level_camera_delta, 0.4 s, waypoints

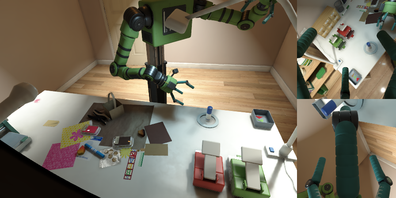R 161 501 677, 80 59 -11, -58 81 8, 102. L 422 129 702, -68 46 -57, -63 1 77, 102. Camera 1385, -5 60 80, 100 9 0

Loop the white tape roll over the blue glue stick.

done
